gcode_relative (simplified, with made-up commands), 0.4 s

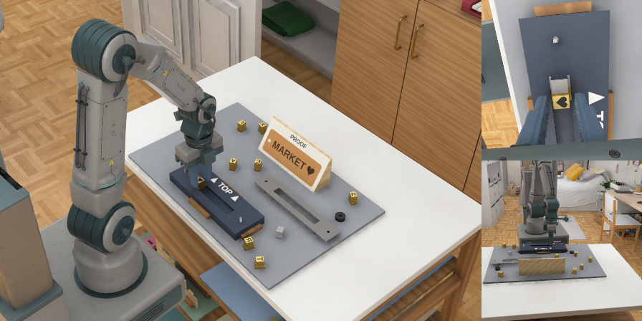R 371 41 58, -1 0 -100, 100 -10 -1, 28. Camera -438 -921 1218, 53 54 -66, 71 -70 0

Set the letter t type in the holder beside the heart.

G91 G1 X-4.1 Y-13.9 Z9.7 A0.0 B-0.1 C-2.0 S33.9
